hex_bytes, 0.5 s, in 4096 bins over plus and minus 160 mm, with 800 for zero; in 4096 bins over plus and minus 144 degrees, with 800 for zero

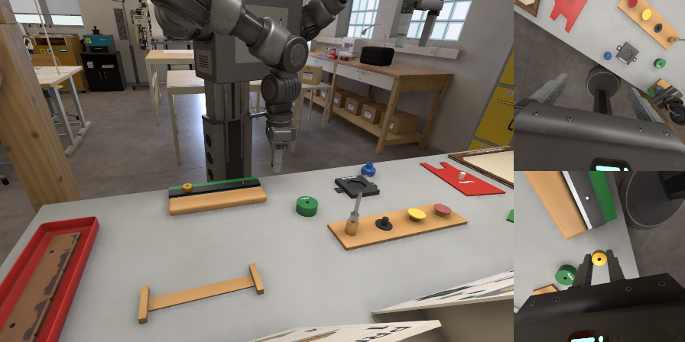R 61 338 640, 0 100 0, -12 0 99, 26. L 408 28 763, 0 100 0, -81 0 -58, 110. Camera 414, 1 49 87, 100 -3 0

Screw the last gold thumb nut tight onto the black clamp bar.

B7783B7F98008004B7FF2800800800800800800000
